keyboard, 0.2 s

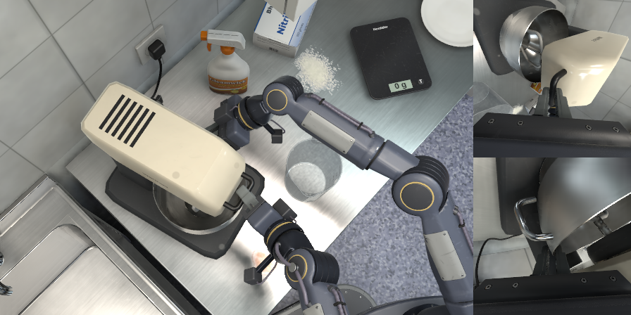R -74 1084 356, -76 61 -23, -2 -37 -93, 11. L 21 982 213, -46 57 68, -53 -79 30, 11. Camera 1272, 0 96 28, 100 0 0

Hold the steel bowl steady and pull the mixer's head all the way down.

R> z19 L> d1 r2 s1 z19
